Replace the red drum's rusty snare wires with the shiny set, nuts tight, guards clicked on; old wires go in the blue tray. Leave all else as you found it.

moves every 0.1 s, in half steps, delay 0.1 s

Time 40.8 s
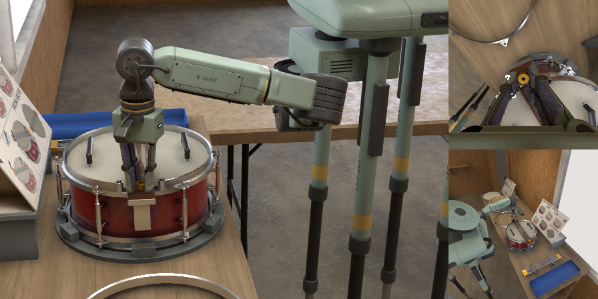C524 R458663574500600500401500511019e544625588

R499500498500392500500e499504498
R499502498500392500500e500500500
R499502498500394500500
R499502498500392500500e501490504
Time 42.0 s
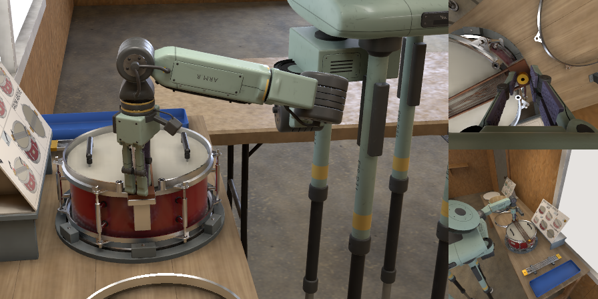C524 R458663574500600500450500414027e544626587

R500500500500608500500e494532487
R500500500500610500500
R500502500500608500500e499504498
R500502500500608500500
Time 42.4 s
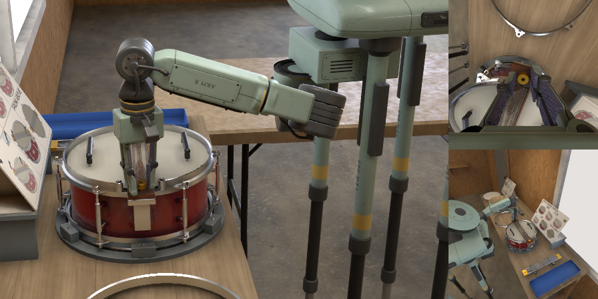C524 R458663574500600500402500478027e543630585

R500500500500610500500e500502500
R500500500500608500500e503492503
R500500500500608500500
R500500500500606500500e503500501
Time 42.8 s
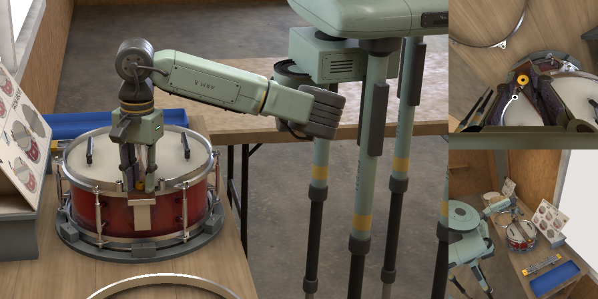C524 R458663574500600500418500557027e543631585

R500500500500610500500e503494503
R500498500500610500500
R500498500500608500500e503498501
R500502500500610500500e503496501
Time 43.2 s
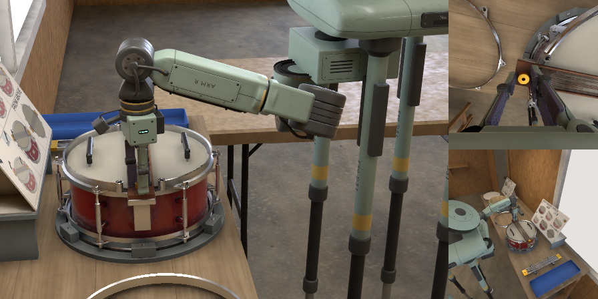C524 R458663574500600500497500600027e543630585

R500500500500610500500
R500500500500608500500e500500500
R500502500500608500500
R500500500500608500500e500502500
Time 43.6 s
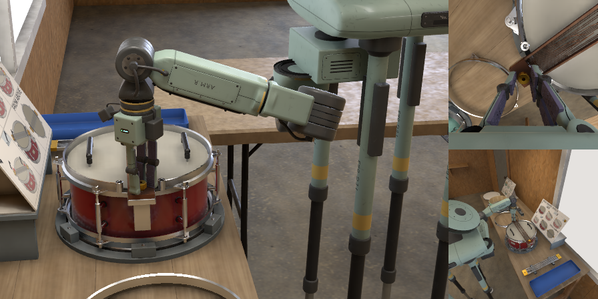C524 R458663574500600500565500576027e543631585

R500500500500610500500e503492503
R500500500500610500500
R500500500500608500500e500498500
R500500500500608500500e503490503
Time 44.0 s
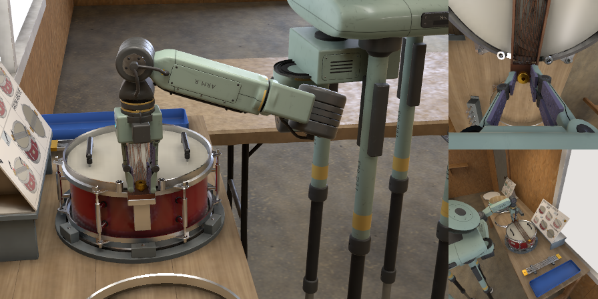C524 R458663574500600500600500494027e543631585

R500498500500610500500
R500500500500608500500e498498501
R500502500500606500500
R500496500500596500500e497506499
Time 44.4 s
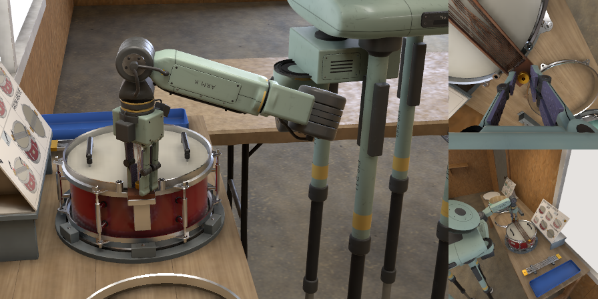C524 R458663574500600500571500429027e543631585

R498494501500582500486
R500496500500546500500
R500498500500514500500
hold
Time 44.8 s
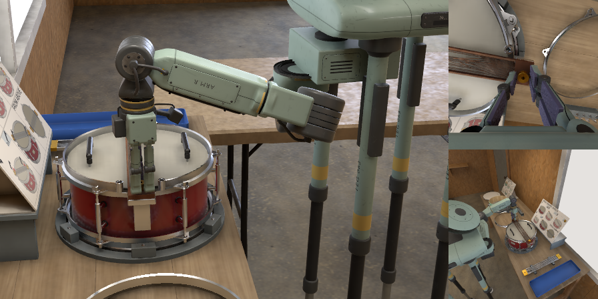C524 R458662574500600500529500404021e542632585

hold
hold
R500500500500500500492
hold
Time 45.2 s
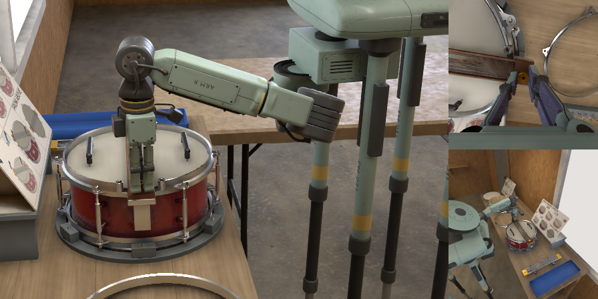C524 R458662574500600500529501404020e542632585

hold
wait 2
R500500500500454500500
R500500500500410500500
R500500500500394500500
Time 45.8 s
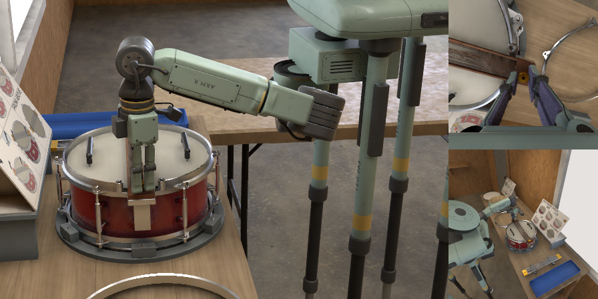C524 R458662574500600500567500426020e543630586

R500500500500392500500
R500500500500394500500
R500500500500392500500
R500500500500392500500e501492502
